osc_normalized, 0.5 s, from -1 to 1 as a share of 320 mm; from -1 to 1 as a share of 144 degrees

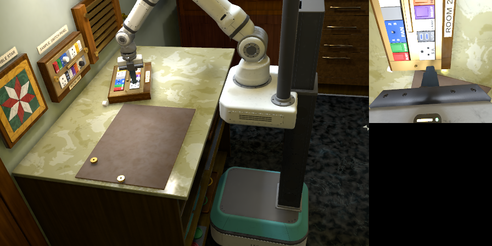R 609 17 102, 0 1 -100, -93 -37 -1, 0. Base. Camera -88 1347 940, 27 -75 -60, -96 -26 -9

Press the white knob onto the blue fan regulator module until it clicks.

[0.114, 0.066, -0.002, -0.004, 0.001, 0.114, 0.35, 0.000, 0.000, 0.000]
